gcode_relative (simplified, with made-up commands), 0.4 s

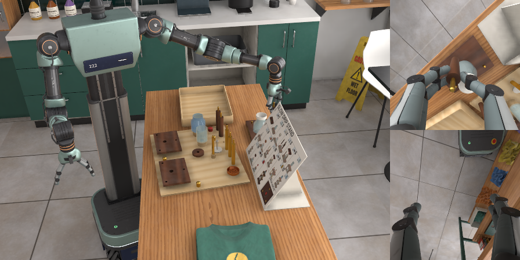R 457 -274 116, 0 0 -100, 0 100 0, 126, tips 0 -75 146, 12 74 147, -12 74 147. L 399 729 152, 0 0 -100, 46 -89 1, 15, tips 0 16 145, 12 -17 146, -12 -15 146. Base. Camera 1926 -301 1230, -78 31 -55, 39 92 -4

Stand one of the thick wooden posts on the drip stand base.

T2 G91 G1 X-4.5 Y0.7 Z-3.1 A0.0 B0.0 C0.0 S0.2
